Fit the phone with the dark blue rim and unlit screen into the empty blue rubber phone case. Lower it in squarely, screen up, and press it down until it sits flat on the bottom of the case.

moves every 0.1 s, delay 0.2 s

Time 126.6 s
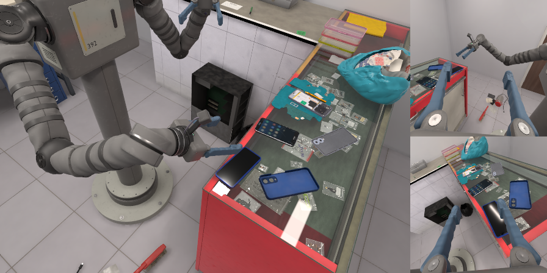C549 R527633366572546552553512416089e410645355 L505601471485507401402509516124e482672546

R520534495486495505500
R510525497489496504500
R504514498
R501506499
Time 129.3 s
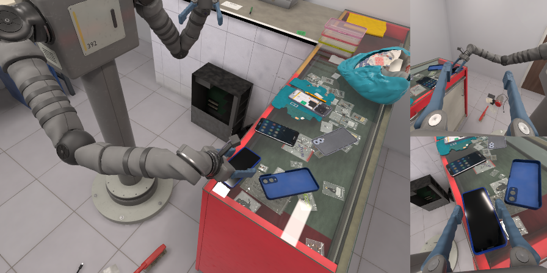C549 R541663366564561547559500420080e422642361 L505601471485507401402509516124e482672546

R500504500499500500490
R500504500499500500490
R501504499499500500490
R501504499500500500490
R502497498500501500490
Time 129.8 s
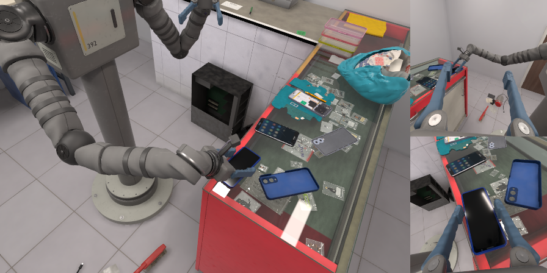C549 R541663366564561547559500420074e422642360 L505601471485507401402509516124e482672546

R504485497500503500500
R511473494500506500500
R518465491500511500500
R529468486499517500500e518488506
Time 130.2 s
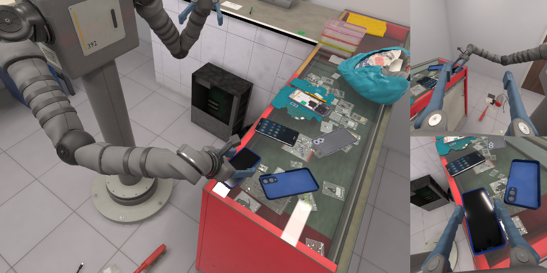C549 R541663365564561546559500419074e422641360 L505601471485507401402509516124e482672546

R540474481499521500500
R548482477500523499500
R552492475500524500500e530478516
R549501476500524499500e528479516
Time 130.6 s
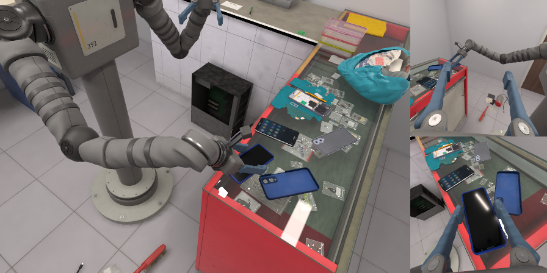C549 R549652361570562535545500411074e427637361 L505601471485507401402509516124e482672546

R542508479499523499500e523482514
R532513483499520499500e515489512
R521518488499517499500e508496507
R512515493499512499500e503499504
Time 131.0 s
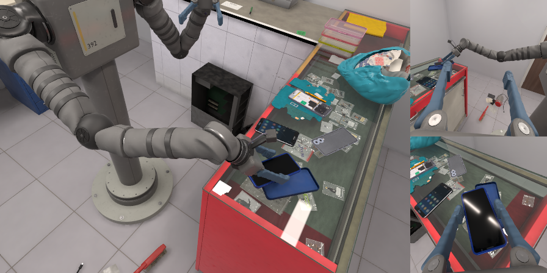C549 R565651353577562516520501402074e437630366 L505601471485507401402509516124e482672546

R505511496
hold
hold
hold
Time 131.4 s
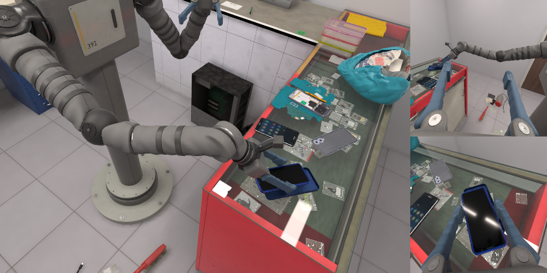C549 R571656350579561503505500400074e439629368 L505601471485507401402509516124e482672546

hold
R507499500
R514499500
R519500501
R519502501
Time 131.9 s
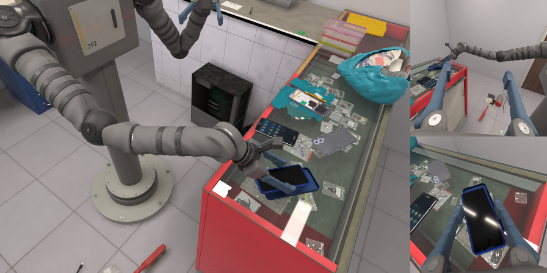C549 R571657349579561503504499400074e439628368 L505601471485507401402509516124e482672546

R514505501
R508508500
R504508500
R501506500
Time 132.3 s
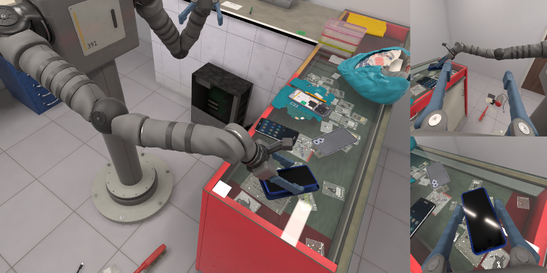C549 R577658349579561503505500400074e446622373 L505601471485507401402509516124e482672546

hold
R500501500
hold
hold
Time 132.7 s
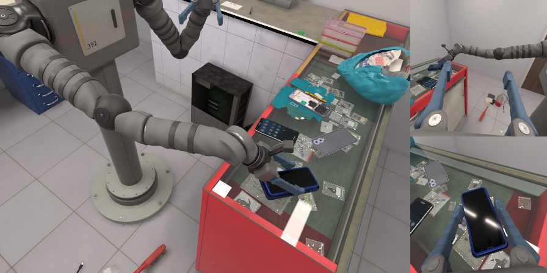C549 R578660349579561503504499400074e447621375 L505601471485507401402509516124e482672546

hold
R500501500500500500513
R500502500
hold
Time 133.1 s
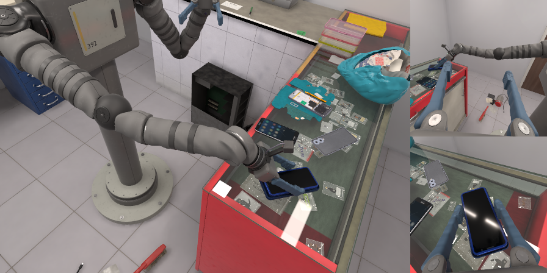C549 R578660349579561503504499400074e448621375 L505601471485507401402509516124e482672546

hold
hold
hold
hold
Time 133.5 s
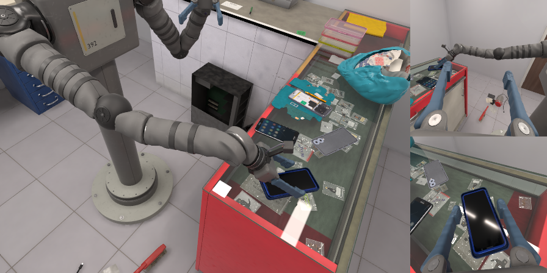C549 R578660349579561503504499400087e448621375 L505601471485507401402509516124e482672546

hold
R500498500500501501460
R499495500500501501460
R498493500500500500460
R495494499
R494497499500500500466
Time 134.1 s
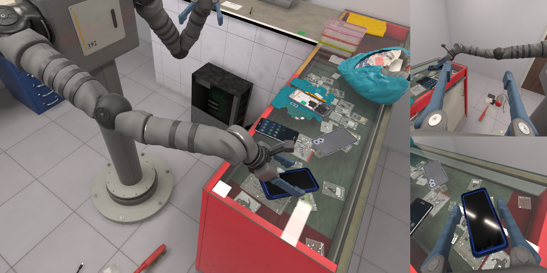C549 R578659349579562502503500400084e448621375 L505601471485507401402509516124e482672546

R493498499
R495501499
R497504499
R499506500
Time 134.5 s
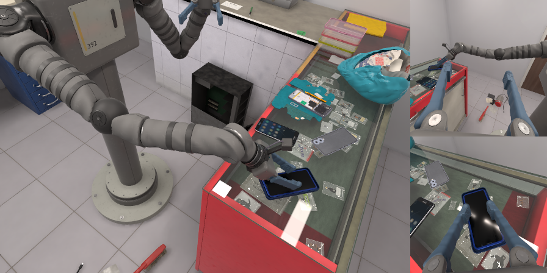C549 R576658349579562502503499400040e445623373 L505601471484507401402509516124e482672546

R500507500
R500507500
R500507500
R500505501
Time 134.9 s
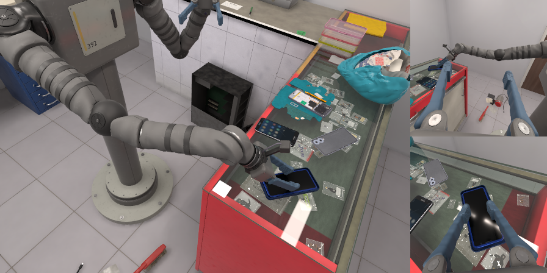C549 R576660349579562502503499400040e445624372 L505601471485507401402509516124e482672546

hold
hold
R499487501500500500540
R496471501500500500540
R492454502500500500540
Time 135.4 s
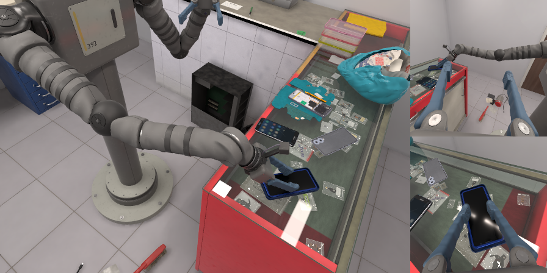C549 R576661349579561502503500400040e445624373 L505601471484507401402509516124e482672546

R487448504500500500540e487489475
R483451506500499500540
R481459506500499500540
R486473505500499500540
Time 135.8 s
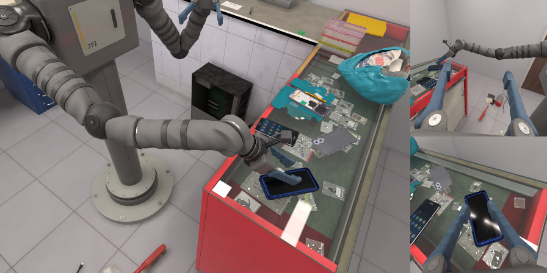C549 R574649350579561502503500400053e442623368 L505601471484507401402509516124e482672546

R492486503501500501540
R497496501501500501540
R499499500500500500539
hold
